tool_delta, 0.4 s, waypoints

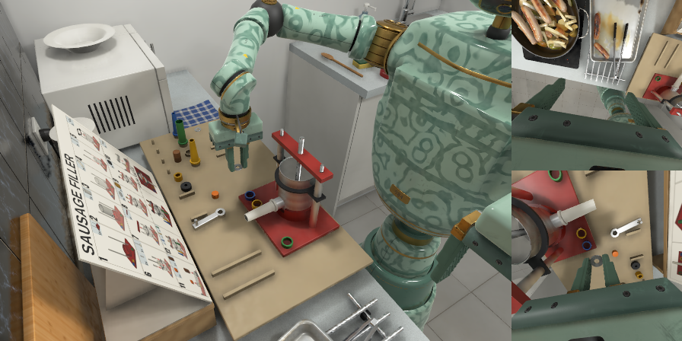R -48 524 603, -1 100 0, -92 -1 -40, 21. L 226 318 138, 0 100 0, -48 0 87, 110. Base. Camera 730, -1 67 74, 100 1 0

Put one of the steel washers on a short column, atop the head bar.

R621426420501500511479 L500500500 B500500500
